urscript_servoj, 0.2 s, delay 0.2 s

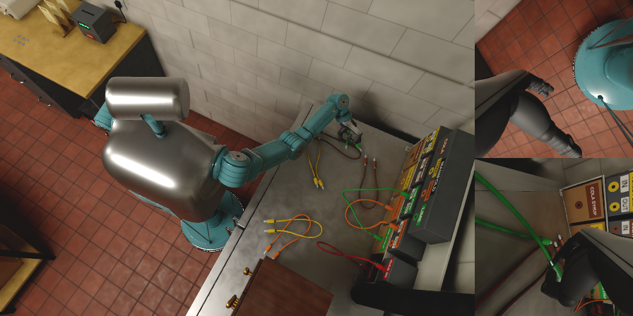R joints 51 25 4 44 -34 -100 45, 442 -585 1102, -50 -6 -86, 12 -99 0, 3, tips 18 34 106, 18 59 108, 7 44 65. L joints 5 6 -33 25 17 -39 25, 93 230 658, -75 -4 -66, -65 -16 75, 96, tips 15 12 123, 21 -106 124, 4 -106 125. Torso joints 525. Base. Camera -243 -420 2282, 33 20 -92, 42 -91 -5
servoj([0.8888, 0.4313, 0.0694, 0.7688, -0.5971, -1.7383, 0.7893]) # right
rq_move(247) # right
set_thumb([0.018, 0.034, 0.106]) # right
set_index([0.018, 0.059, 0.108]) # right
set_middle([0.007, 0.044, 0.065]) # right
servoj([0.0947, 0.1067, -0.5760, 0.4332, 0.3045, -0.6805, 0.4409]) # left
rq_move(0) # left
set_thumb([0.015, 0.012, 0.123]) # left
set_index([0.021, -0.106, 0.124]) # left
set_middle([0.004, -0.106, 0.125]) # left
set_torso([0.525])
set_base([0.000, 0.000, 0.0000])

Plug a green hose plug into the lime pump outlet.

servoj([0.8947, 0.4338, 0.0679, 0.7760, -0.5987, -1.7494, 0.7787]) # right
rq_move(255) # right
set_thumb([0.018, 0.038, 0.104]) # right
set_index([0.020, 0.052, 0.105]) # right
set_middle([0.007, 0.045, 0.063]) # right
